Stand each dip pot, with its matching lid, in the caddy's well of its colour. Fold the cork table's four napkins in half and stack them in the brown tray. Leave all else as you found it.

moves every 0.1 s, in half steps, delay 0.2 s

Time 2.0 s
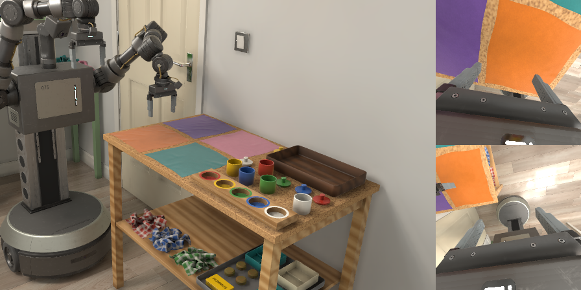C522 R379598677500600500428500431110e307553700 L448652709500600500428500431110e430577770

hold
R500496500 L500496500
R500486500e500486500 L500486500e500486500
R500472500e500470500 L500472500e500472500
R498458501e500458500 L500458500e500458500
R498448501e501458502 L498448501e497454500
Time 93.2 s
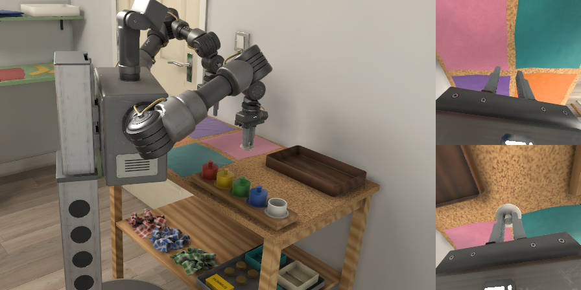C522 R536653636500600501425500433016e527567575 L500643684500600500411500455034e452558719

R520496395
R518500397
R517500398
R517500398
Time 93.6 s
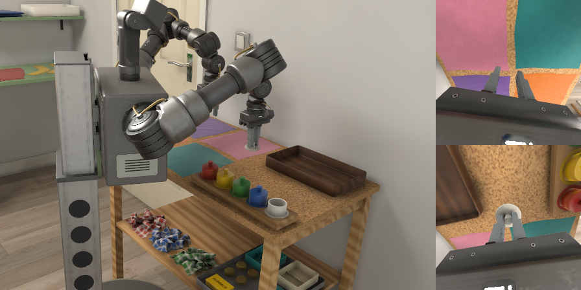C522 R539649617500600500425500434016e536561557 L500643684500600500411500455034e451558719

R517500398e523488403
R518500394e516488401
R517498395
R517498398
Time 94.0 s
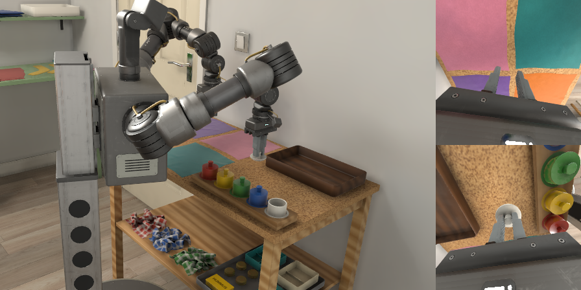C522 R543649596500600500425500434016e542559537 L500643684500600500411500455034e451558719

R518498399
R518500397
R518500397
R517500398e487504399
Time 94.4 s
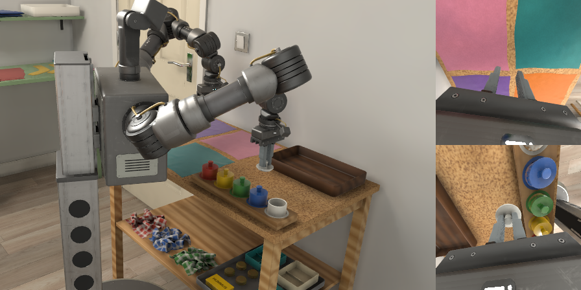C522 R546649575500600500425500434016e544559517 L500643684500600500411500455034e452558719

R517500398500500500500e481504402
R517500398e476508403
R516502406
R511516426
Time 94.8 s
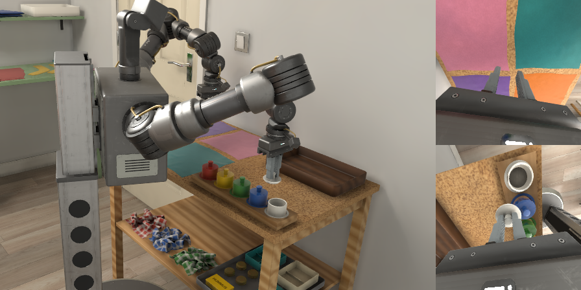C522 R550649554500600500425500434016e542560496 L500643684500600500411500455034e451558719

R507526452
R504530476
R502526493
R500516500
